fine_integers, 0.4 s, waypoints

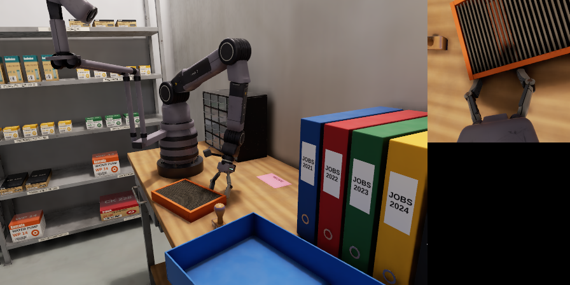R 259 -215 24, -17 -44 -88, -88 47 -6, 69. Camera 587 -1050 455, -36 89 -27, 93 36 -5
25854,-21471,2426,13866,-23442,4261,6868

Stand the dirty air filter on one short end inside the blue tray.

23163,-26167,2426,10707,-24812,3479,6841
